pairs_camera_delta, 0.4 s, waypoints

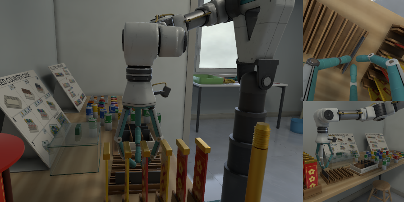R -33 151 546, -2 98 21, 9 21 -97, 13, tips 0 -12 200, 11 6 199, -11 6 200. Base. Camera 349, 2 -98 -21

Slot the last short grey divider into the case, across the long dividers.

position x=+0 y=+33 z=+7 grip=+5 thumb thumb_x=+0 thumb_y=-3 thumb_z=+0 index index_x=+2 index_y=+1 index_z=+0 middle middle_x=-3 middle_y=+1 middle_z=+0 | base forward=+0 left=+0 turn_left=+0.0
